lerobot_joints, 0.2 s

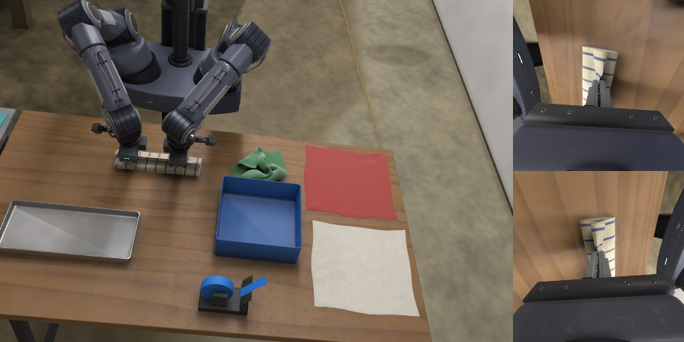R joints -7 55 15 71 -23 83 -59, 491 -73 59, -36 0 -93, -93 0 36, 2. L joints -7 56 16 71 -24 83 -58, 490 66 59, -37 0 -93, 93 0 -37, 2. Torso joints 415. Base. Camera 1624 181 1248, -68 7 -73, -3 99 12
{"right_j1.pos": -7.4, "right_j2.pos": 55.5, "right_j3.pos": 14.7, "right_j4.pos": 71.0, "right_j5.pos": -23.0, "right_j6.pos": 83.2, "right_j7.pos": -58.8, "right_grip.pos": 2, "left_j1.pos": -7.4, "left_j2.pos": 56.1, "left_j3.pos": 16.1, "left_j4.pos": 70.7, "left_j5.pos": -23.7, "left_j6.pos": 83.5, "left_j7.pos": -57.7, "left_grip.pos": 2, "t1.pos": 415.4, "forward.pos": 0.0, "left.pos": 0.0, "turn_left.pos": 0.0}

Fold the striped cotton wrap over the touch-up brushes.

{"right_j1.pos": -7.1, "right_j2.pos": 62.1, "right_j3.pos": 14.4, "right_j4.pos": 60.1, "right_j5.pos": -22.1, "right_j6.pos": 90.7, "right_j7.pos": -62.0, "right_grip.pos": 1, "left_j1.pos": -7.4, "left_j2.pos": 62.8, "left_j3.pos": 15.6, "left_j4.pos": 59.6, "left_j5.pos": -22.9, "left_j6.pos": 91.1, "left_j7.pos": -60.6, "left_grip.pos": 1, "t1.pos": 415.4, "forward.pos": 0.0, "left.pos": 0.1, "turn_left.pos": 0.0}
